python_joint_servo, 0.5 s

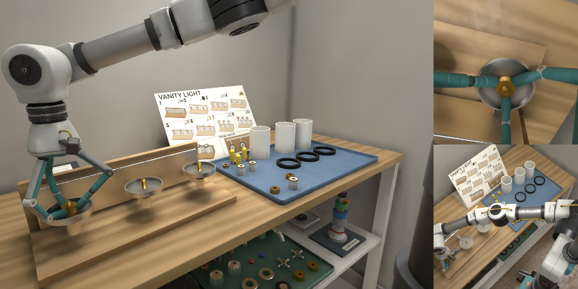R joints 72 -18 -99 27 -95 73 164, 568 221 77, 0 0 -100, 44 90 0, 21, tips 0 -17 167, 15 8 167, -14 9 167. Torso joints 515. Base. Camera 36 349 369, 66 -69 -30, -73 -68 -3
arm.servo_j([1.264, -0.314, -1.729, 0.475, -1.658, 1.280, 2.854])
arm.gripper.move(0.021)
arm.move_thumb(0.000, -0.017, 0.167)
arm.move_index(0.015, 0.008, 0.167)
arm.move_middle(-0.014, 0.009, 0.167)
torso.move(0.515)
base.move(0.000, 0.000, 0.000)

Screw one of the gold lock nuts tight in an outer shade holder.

arm.servo_j([1.265, -0.320, -1.732, 0.467, -1.660, 1.282, 2.802])
arm.gripper.move(0.025)
arm.move_thumb(0.000, -0.020, 0.167)
arm.move_index(0.016, 0.009, 0.167)
arm.move_middle(-0.017, 0.010, 0.167)
